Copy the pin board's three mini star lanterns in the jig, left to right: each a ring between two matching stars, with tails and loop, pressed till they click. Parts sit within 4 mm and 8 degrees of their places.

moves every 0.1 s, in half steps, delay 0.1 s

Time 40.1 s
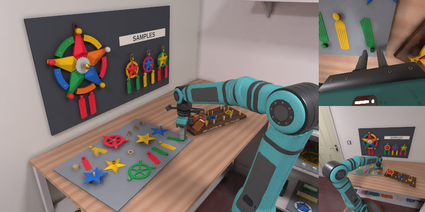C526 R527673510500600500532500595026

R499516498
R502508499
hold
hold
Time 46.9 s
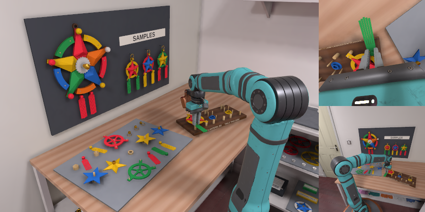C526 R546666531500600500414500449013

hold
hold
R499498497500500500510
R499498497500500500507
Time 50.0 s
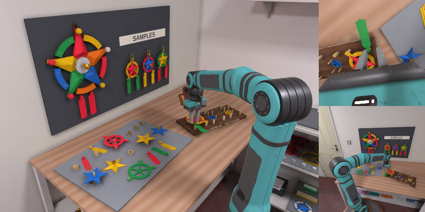C526 R542659527500600500412500453026

R469488456500540500500
R473494463500544500500
R479496466499544502500
R478496468499544502500
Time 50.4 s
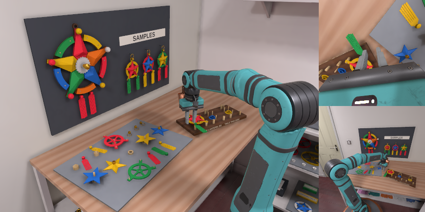C526 R537658520500600500403500477026

R479496468500544500500
R477496470500544500500
R477498470500542500500
R479498470500542502500
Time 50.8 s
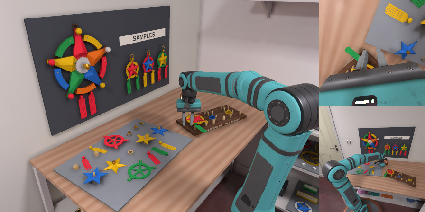C526 R532658515500600500400500505026

R478498469500542500500
R478498468500544500500
R478498468500544500500
R477498469501544502500
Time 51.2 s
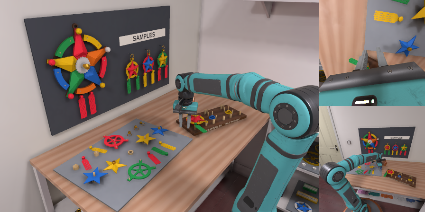C526 R527658508500600500407500536026

R479498469501544502500
R479498470500544500500
R477498469498542501500
R477498469498542501500
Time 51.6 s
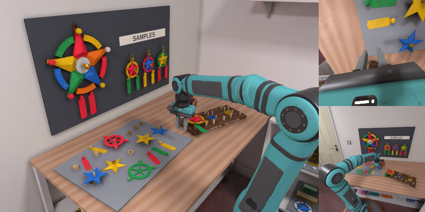C526 R524658504500600501418500557026

R478498469498544501500
R478498469500544500500
R479498468500544500500
R478498468500542500500
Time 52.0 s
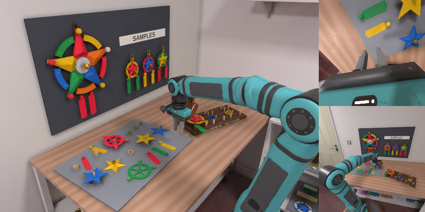C526 R519658498500600500437500578026

R478500470500544500500
R479500471499544502500
R478502470499544502500
R479502471499542502500
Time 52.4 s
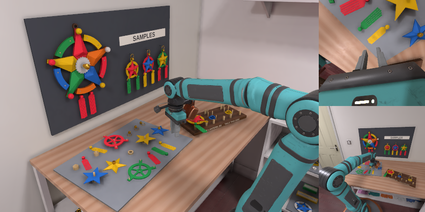C526 R515658492500600500464500593026

R478506471500542500500
R479508469500544500500
R479510470500544500500
R479512469500544500500
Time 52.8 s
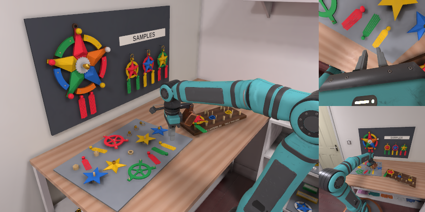C526 R511660487500600501488499599026

R478520469500542502500
R477528471498540502500
R482536474498530502500
R486540481498518500500
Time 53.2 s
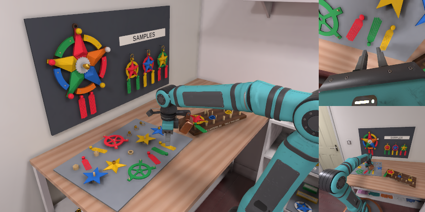C526 R506666482500600500514500599026

R492538487
R497532494500502500500
R500520498
hold
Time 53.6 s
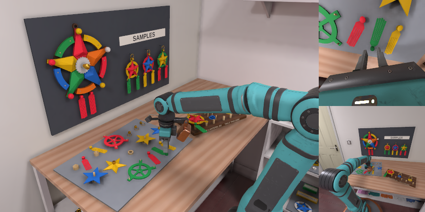C526 R506671481500600500516500599026

hold
R502498498
hold
R502500500
R502506500
R502514500
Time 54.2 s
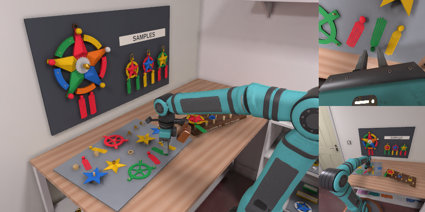C526 R506672481500600500516500599026

R502520500
R502520500
R502516500
hold
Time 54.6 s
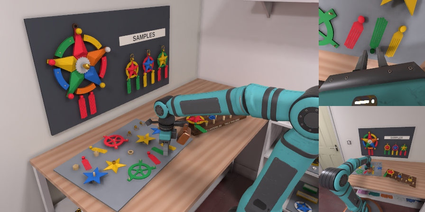C526 R506675481500600500516500599026

hold
hold
R500498498500500500483
hold
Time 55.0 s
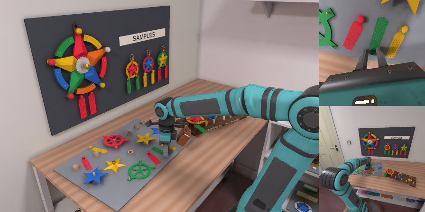C526 R506676481500600500516500599018

hold
R502498500
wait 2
R502480500
R504458501
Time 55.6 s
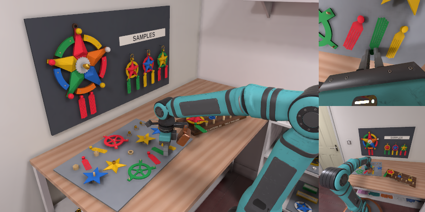C526 R506675481500600500516500599013

R512432510500496500500
R522420521500492500500
R531428532500482500500
R537446535500472500500
